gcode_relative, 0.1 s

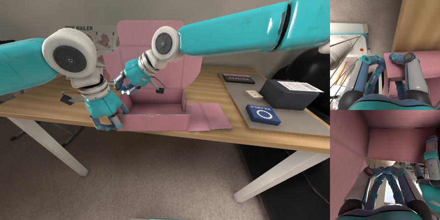R 498 167 849, 15 77 -62, -72 52 47, 5, tips 0 -9 123, 8 0 124, 0 9 123, -7 0 124. L 396 167 774, 10 -3 -99, 68 73 5, 17, tips 0 21 122, 9 0 117, 0 -9 118, -18 0 122. Base. Head 2 40. Camera 162 3 1034, 77 3 -64, 4 -100 0

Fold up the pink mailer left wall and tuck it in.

T1 G91 G1 X-0.3 Y6.6 Z-6.7 A0.0 B0.0 C3.2 S1.2
T1 M100 (index) 2.1 0.0 -0.3
T1 M100 (middle) 0.0 2.2 -0.1
T2 G91 G1 X0.0 Y0.0 Z0.0 A0.0 B0.0 C0.0 S19.4
T2 M100 (thumb) 0.0 1.0 0.5
T2 M100 (index) 1.2 0.0 0.6
T2 M100 (middle) 0.0 -1.8 1.1
T2 M100 (ring) -1.5 0.0 1.0
